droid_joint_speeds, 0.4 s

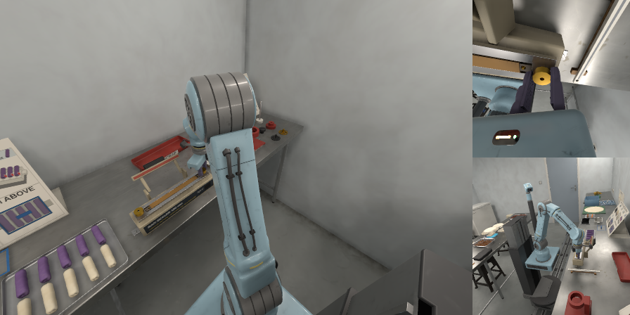R joints 22 16 -3 112 -15 61 113, 453 -176 81, 1 0 -100, 43 -90 0, 27. Torso joints 400. Base. Camera -1 121 550, 53 -58 -62, -74 -68 0

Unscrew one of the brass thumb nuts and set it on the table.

[0.34, 0.03, 0.48, -0.03, -0.17, 0.03, -1.83, 1.00, -0.001, 0.000, 0.000, 0.000]
